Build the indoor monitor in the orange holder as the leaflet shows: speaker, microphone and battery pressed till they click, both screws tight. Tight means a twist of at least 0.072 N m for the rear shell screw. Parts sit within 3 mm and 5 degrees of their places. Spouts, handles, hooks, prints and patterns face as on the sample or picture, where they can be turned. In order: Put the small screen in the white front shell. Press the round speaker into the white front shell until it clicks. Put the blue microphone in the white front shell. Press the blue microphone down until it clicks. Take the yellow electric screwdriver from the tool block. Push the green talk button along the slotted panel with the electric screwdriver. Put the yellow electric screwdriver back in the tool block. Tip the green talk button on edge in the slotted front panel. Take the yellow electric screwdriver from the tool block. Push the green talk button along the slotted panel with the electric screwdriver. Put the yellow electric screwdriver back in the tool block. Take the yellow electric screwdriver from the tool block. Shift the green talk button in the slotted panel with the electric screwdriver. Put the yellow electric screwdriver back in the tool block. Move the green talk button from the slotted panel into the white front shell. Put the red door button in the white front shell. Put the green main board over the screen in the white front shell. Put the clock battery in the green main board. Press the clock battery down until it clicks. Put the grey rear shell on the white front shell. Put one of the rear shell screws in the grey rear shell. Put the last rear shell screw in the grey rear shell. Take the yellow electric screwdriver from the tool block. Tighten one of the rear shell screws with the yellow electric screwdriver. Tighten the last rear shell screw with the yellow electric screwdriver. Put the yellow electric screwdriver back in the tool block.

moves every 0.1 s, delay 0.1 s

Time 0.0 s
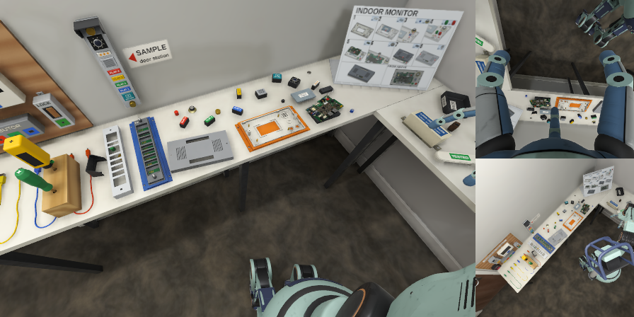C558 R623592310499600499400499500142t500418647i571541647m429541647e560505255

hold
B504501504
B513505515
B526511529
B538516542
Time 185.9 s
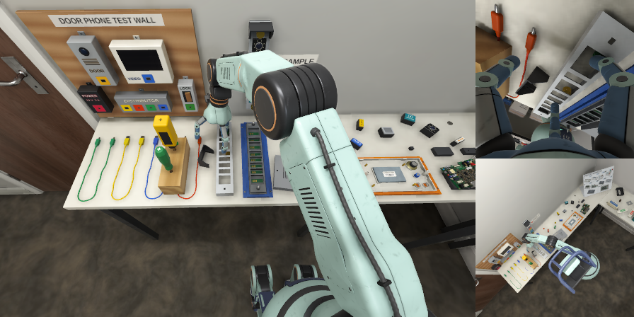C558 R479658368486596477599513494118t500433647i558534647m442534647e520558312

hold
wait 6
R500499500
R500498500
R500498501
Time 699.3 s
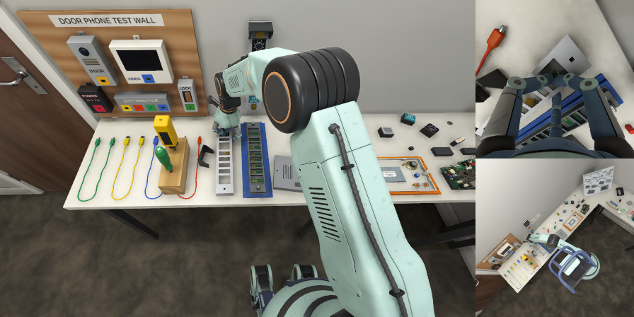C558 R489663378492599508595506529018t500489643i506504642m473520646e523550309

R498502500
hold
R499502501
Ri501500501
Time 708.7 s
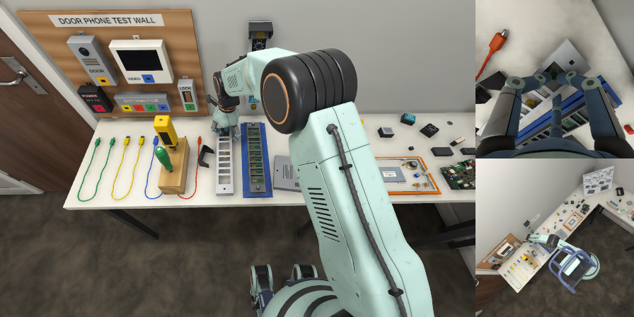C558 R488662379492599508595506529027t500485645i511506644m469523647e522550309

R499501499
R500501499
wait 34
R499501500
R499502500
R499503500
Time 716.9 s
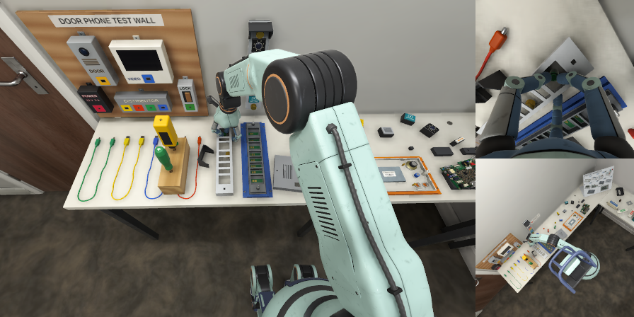C558 R488664378489599505595509529025t500486645i510506644m473523646e523551310

hold
Ri497497498
hold
hold
hold
hold
hold
R498503500
hold
hold
Rt500502499m506491498
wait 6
R497503501
hold
R496503501
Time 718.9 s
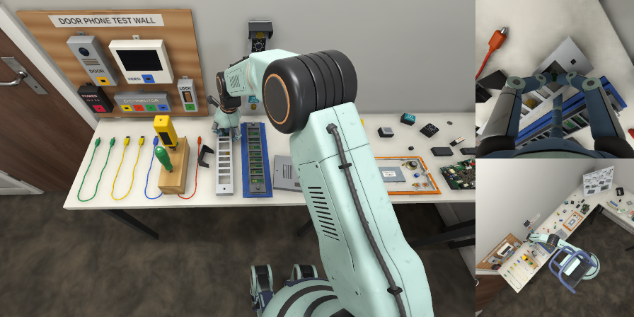C558 R488664378489599505595509529024t500487645i510507644m473522645e523551310

hold
R496503501
R495503501
R495502502i498495498m507491498
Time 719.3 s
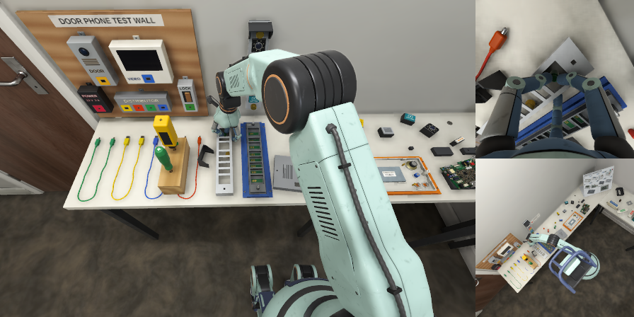C558 R488664378489599505595509529025t500487645i509507644m472524645e522552310

hold
R495503502
hold
Ri498497499
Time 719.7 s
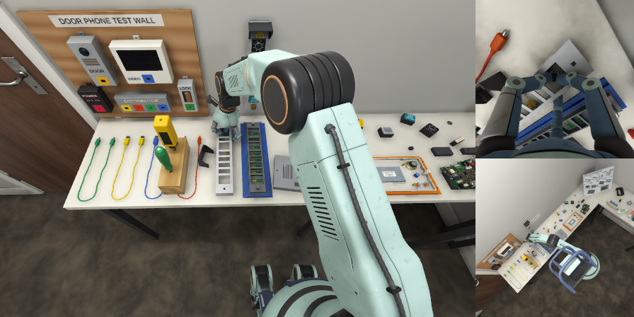C558 R487664379489599505595509529026t500486645i509507644m471525646e522552310

hold
hold
Rt500501500i500498500m507489499
R496503501t499500500i501498500m506490499
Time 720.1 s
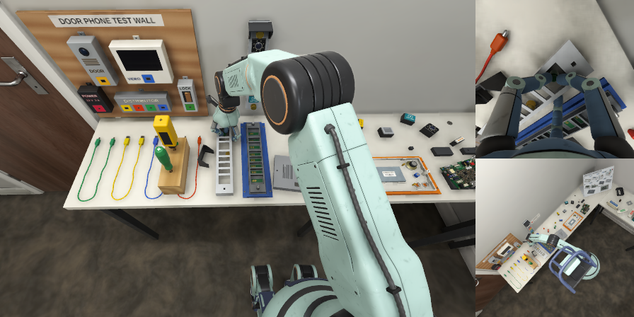C558 R487663379489599505595509529026t500486645i509507644m471525646e522552310

Ri502499500
R496503501t499500500m505490499
Rt499499500
Ri502500501
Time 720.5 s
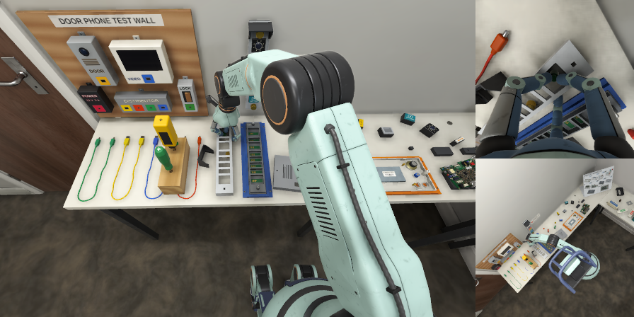C558 R487663379489599505595509529027t500486645i509507644m470525646e522552310

R496503501m505490499
Ri503500501
R496502501m504490499
Rt500498501
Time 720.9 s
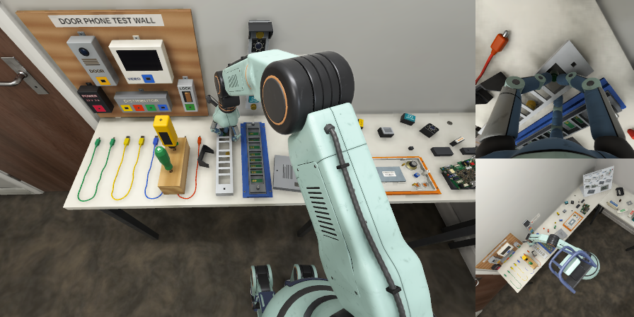C558 R487663379489599505595509529027t500486645i509507644m470526646e522552310

R497501501
R498500500i502501501
R498500500t500499500i502500501
R498499500
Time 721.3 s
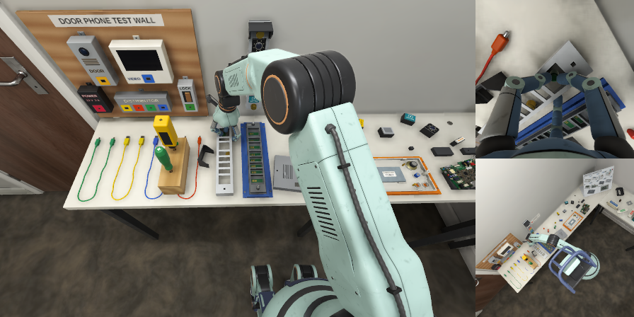C558 R487663379489599505595509530029t500485645i510507644m469525646e523551309

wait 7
R498500499
hold
R499500499
R499500499
R499501499
R499500499
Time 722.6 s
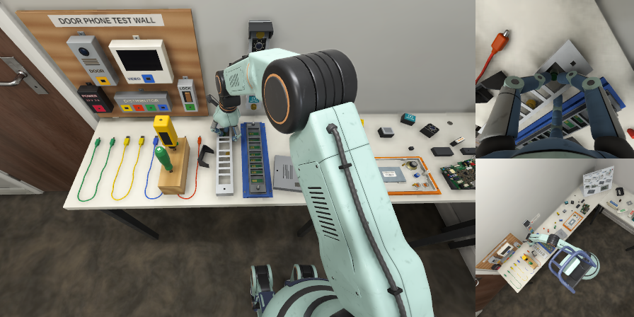C558 R488663378489599505595509530028t500485645i511507645m471524646e523551309

R499500499
R499500499
Rm503491499
R499500499
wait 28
R498501499
hold
R498501499
R498502499
hold
R498503499
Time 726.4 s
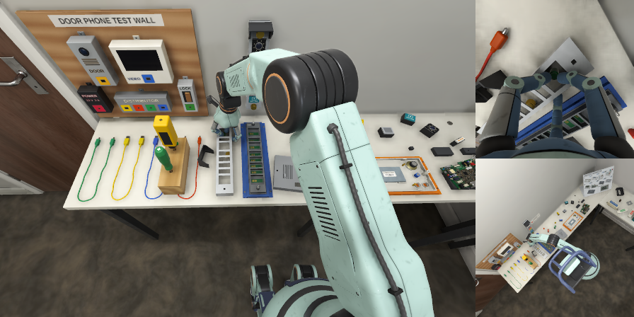C558 R488663378489599505595509530027t500485645i511507645m472524646e523551309

hold
R498503500
hold
hold
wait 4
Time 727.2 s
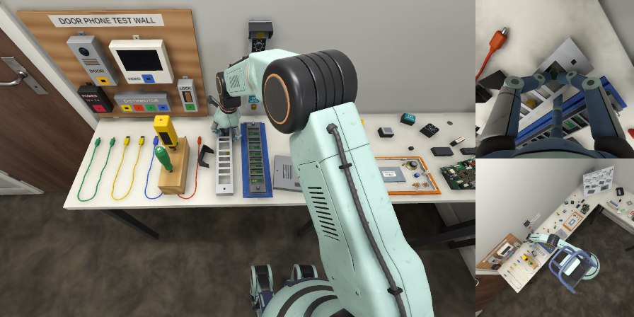C558 R488663378489599506595509530027t500485645i511506644m472523646e523551309

Rt500503499i497499498m505490498
Rt500504499i497498498m506489498
hold
hold
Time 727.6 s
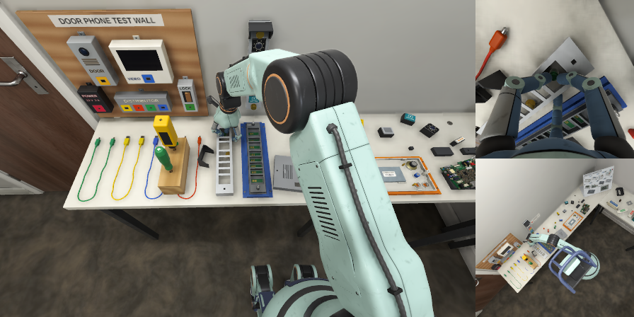C558 R488664378489599505595509530025t500486645i510507644m473523646e523551309

Ri497497498
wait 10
Ri498496499m506490499
hold
hold
hold
hold
R496502501
hold
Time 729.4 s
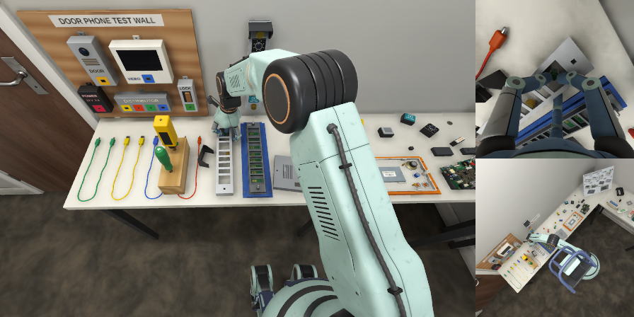C558 R488663378489599505595509529025t500486645i511506645m473523646e523551309

R496502502m507491498
hold
R495502502
hold
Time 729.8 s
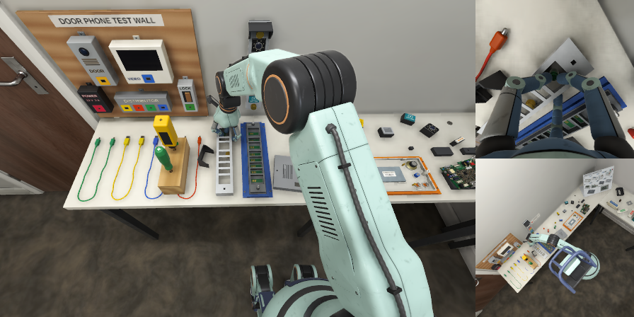C558 R488663378489599505595509529025t500486645i510506645m472524646e522552310

hold
hold
Rt500501499i500498499m507490498
Ri501498500m506490498
Rt499500500i501499500m505491498
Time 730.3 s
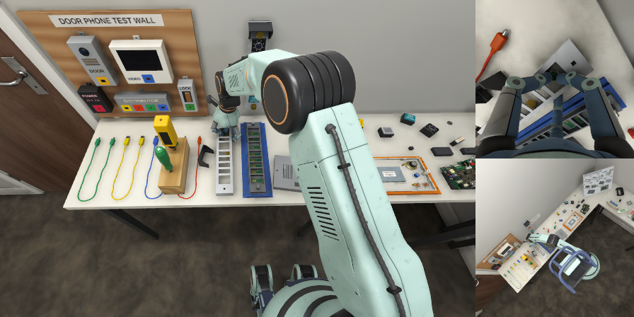C558 R487663378489599505595509529026t500486645i510506644m472525646e522552310

Ri502499500
Ri502500501m505491499
Ri503500501m505491499
Rt499500500
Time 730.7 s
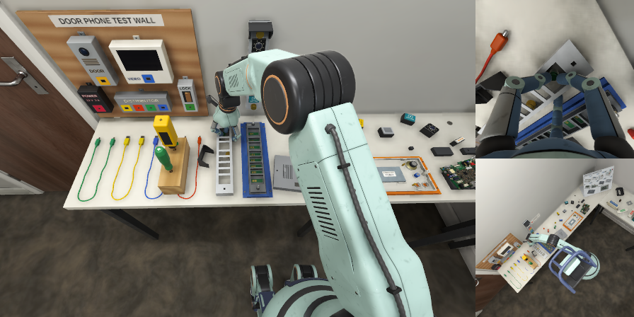C558 R487663379489599505595509529027t500485645i510506644m471525646e522552310

Rm504491499
R497502501
R498501501
R498500500
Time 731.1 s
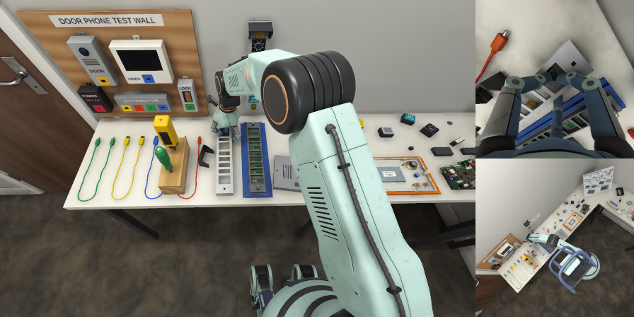C558 R487663379489599505595509529028t500485645i510506644m470525646e523552310

R498499500i503501501
R498499500i501500500m504490499
R499499499
Rm504490499
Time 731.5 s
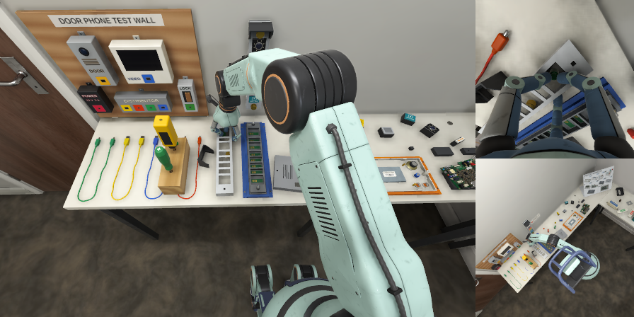C558 R488663378489599505595509529028t500485645i511506645m470525647e523551309

R500500498
hold
hold
R499501499
R499501498
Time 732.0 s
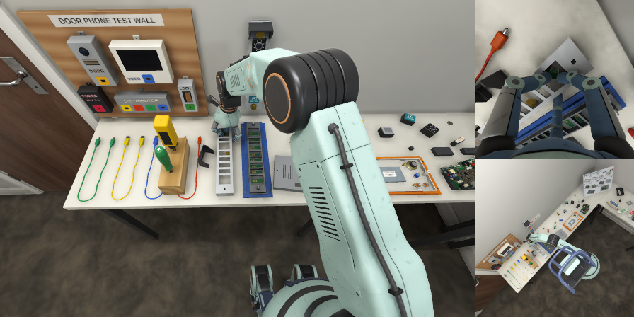C558 R488663378489599505595509529027t500485645i512506644m472524647e523551309

R499501498
R499502499
hold
R499502499
